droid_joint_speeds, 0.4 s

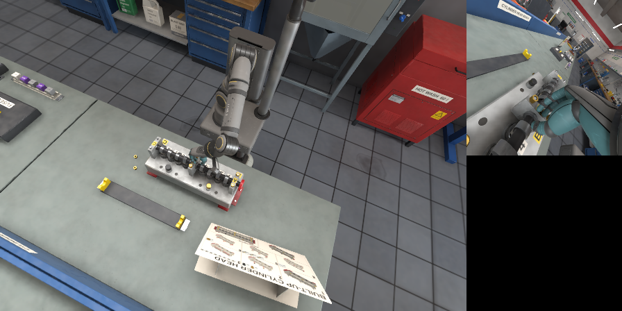R joints -69 9 -51 113 -30 74 117, 403 23 170, 0 -1 -100, 6 -100 1, 18, tips 13 24 105, 20 54 106, 5 55 105. Torso joints 562. Base. Camera 756 246 990, -47 -11 -87, -41 91 10

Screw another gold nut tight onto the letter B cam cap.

[-0.07, -0.22, 0.01, 0.17, -0.15, 0.06, 0.14, 0.78, 0.000, 0.000, 0.000, 0.000, 0.000, 0.000, 0.000, 0.000, 0.000, 0.000, 0.000, 0.000, 0.000]
